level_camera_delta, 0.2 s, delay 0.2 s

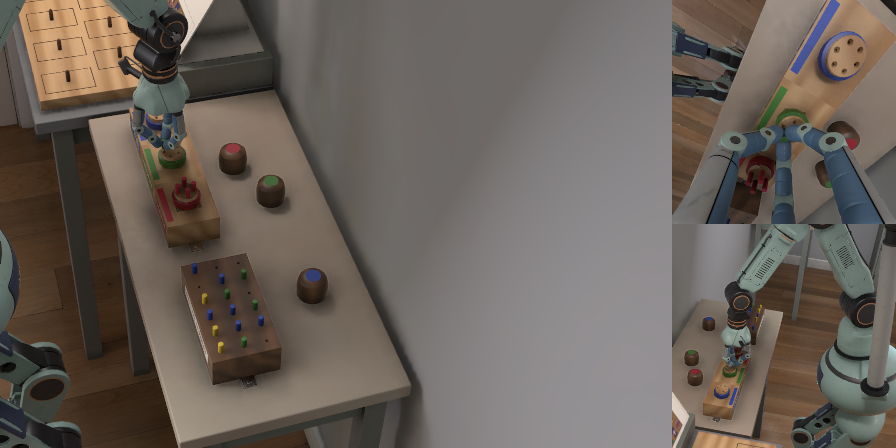R -210 1320 1436, 0 100 0, 94 0 34, 4, tips 0 -10 146, 8 5 146, -9 5 146. Base. Camera 1427, 5 72 69, 100 -7 0

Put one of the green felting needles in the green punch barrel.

R500510500500500500496t500507496i490495494m509495494 B500500500
